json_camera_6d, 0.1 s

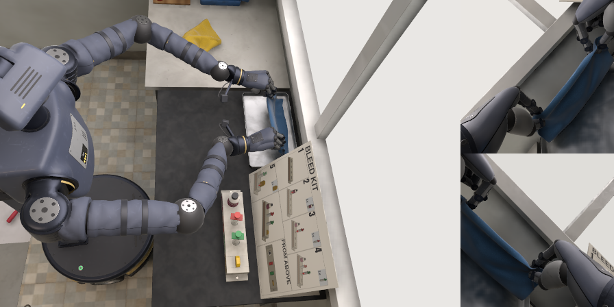R 177 -39 1251, 70 26 67, 68 -54 -50, 0, tips 18 37 125, 24 50 126, 7 48 126, -10 43 56, -22 42 51. L 157 -224 1352, 58 34 74, -80 5 60, 0, tips 16 -36 125, 23 -48 125, 8 -48 126, -10 -43 56, -22 -42 51. Base. Camera 1995, 11 -44 -89
{"right": {"position": [0.177, -0.039, 1.251], "rotation": [-0.231, -0.802, 0.551, 0.679, -0.539, -0.499], "gripper": 0.000, "thumb": [0.018, 0.037, 0.125], "index": [0.024, 0.050, 0.126], "middle": [0.007, 0.048, 0.126], "ring": [-0.010, 0.043, 0.056], "little": [-0.022, 0.042, 0.051]}, "left": {"position": [0.157, -0.224, 1.352], "rotation": [-0.164, 0.940, -0.299, -0.798, 0.052, 0.601], "gripper": 0.000, "thumb": [0.016, -0.036, 0.125], "index": [0.023, -0.048, 0.125], "middle": [0.008, -0.048, 0.126], "ring": [-0.010, -0.043, 0.056], "little": [-0.022, -0.042, 0.051]}, "base": [0.000, 0.000, 0.000]}

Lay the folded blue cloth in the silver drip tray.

{"right": {"position": [0.177, -0.039, 1.251], "rotation": [-0.233, -0.801, 0.551, 0.683, -0.538, -0.494], "gripper": 0.000, "thumb": [0.017, 0.060, 0.116], "index": [0.020, 0.039, 0.121], "middle": [0.005, 0.037, 0.119], "ring": [-0.010, 0.042, 0.056], "little": [-0.021, 0.041, 0.051]}, "left": {"position": [0.157, -0.224, 1.352], "rotation": [-0.168, 0.939, -0.300, -0.798, 0.049, 0.600], "gripper": 0.000, "thumb": [0.018, -0.060, 0.116], "index": [0.021, -0.039, 0.121], "middle": [0.004, -0.037, 0.120], "ring": [-0.010, -0.043, 0.056], "little": [-0.022, -0.042, 0.051]}, "base": [0.000, 0.000, 0.000]}
